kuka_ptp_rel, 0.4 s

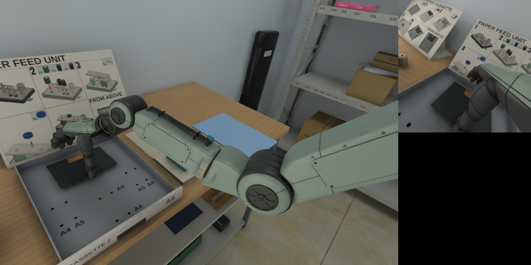R joints -45 33 69 8 -54 9, 574 579 46, -3 29 -96, 77 61 17, 115, tips 9 -12 146, 27 139 141, 6 138 148, -17 137 142. Torso joints 613. Camera 13 434 507, 78 -31 -55, -30 -95 12

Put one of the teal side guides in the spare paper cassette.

PTP_REL {A1 0.19, A2 1.61, A3 -2.88, A4 0.32, A5 1.23, A6 -0.45}
SET_thumb({thumb_x 0.5, thumb_y -0.5, thumb_z -0.1})
